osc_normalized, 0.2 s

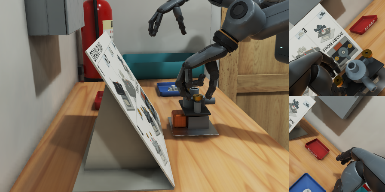R 531 -191 233, 0 0 -100, 100 0 0, 96, tips 17 -13 122, 29 106 123, 6 107 125, -18 107 121. L 568 254 112, 0 1 -100, -96 29 0, 36, tips 17 -21 123, 26 -73 125, 6 -72 124, -13 -40 66. Camera 858 1059 341, -18 -95 -27, -98 19 -2

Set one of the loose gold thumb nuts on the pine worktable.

[0.000, 0.000, 0.000, 0.000, 0.000, 0.000, -1.00, 0.000, 0.000, 0.000, 0.000, 0.000, 0.000, 0.000, 0.000, 0.000, 0.000, 0.000, 0.000, -0.007, -0.001, 0.001, -0.002, 0.003, -0.411, 0.27, 0.000, 0.000, 0.000, 0.000, 0.000, 0.000, 0.000, 0.000, 0.000, 0.000, 0.000, 0.000]
